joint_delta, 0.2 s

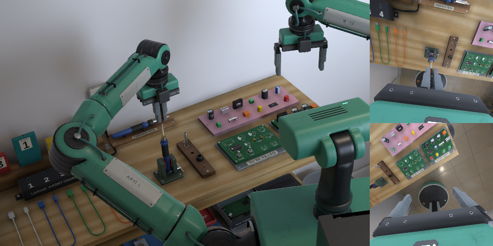R joints 135 17 -108 76 -49 98 -125, 575 -62 334, 0 0 -100, 0 -100 0, 110. L joints 136 50 -121 94 118 -95 58, 572 338 227, 0 0 -100, 36 -93 0, 6. Torso joints 448. Base. Camera -838 337 1283, 79 -4 -61, -11 -99 -8

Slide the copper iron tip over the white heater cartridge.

L496502500504497504502494 B500500500
